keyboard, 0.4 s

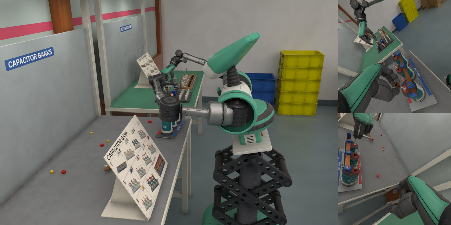R -26 561 2036, -1 100 0, -87 -1 -49, 16, tips 15 25 124, 15 69 125, 6 44 74, -10 40 66, -21 39 59. L -49 603 1683, 1 100 1, -18 1 -98, 6, tips 14 -37 124, 24 -59 125, 6 -56 125, -10 -43 57, -21 -41 52. Base. Camera 784, -1 36 93, 100 3 0

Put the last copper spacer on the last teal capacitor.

L> f9 x6
